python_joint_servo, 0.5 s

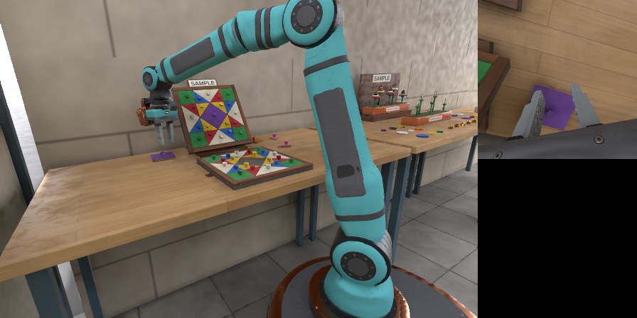R joints -20 10 95 0 74 2, 712 236 85, 0 -1 -100, -32 95 -1, 36. Camera -183 603 286, 75 -60 -29, -63 -77 -4
arm.servo_j([-0.349, 0.178, 1.667, -0.005, 1.297, 0.029])
arm.gripper.move(0.036)

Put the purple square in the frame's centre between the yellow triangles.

arm.servo_j([-0.309, 0.298, 1.578, -0.006, 1.257, -0.002])
